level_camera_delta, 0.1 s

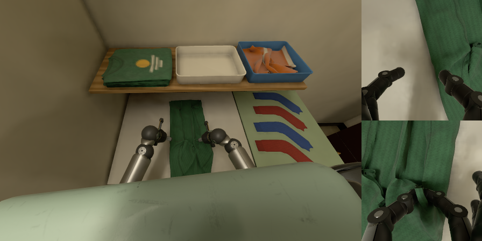R 154 774 331, -12 93 35, 94 -1 33, 0, tips 0 -11 146, 23 78 145, 0 7 148, -23 82 144. L -110 723 318, 11 93 35, 95 0 -30, 49, tips 0 34 145, 23 -100 131, 0 -33 146, -23 -99 133. Base. Head -6 59. Camera 1596, 0 86 52, 100 0 0

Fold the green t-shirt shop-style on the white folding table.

R500500500500500500501t500535476i500500500m500452459r500496502 L500500500500500500501t500500500i500497497m500500500r500496496 B500500500
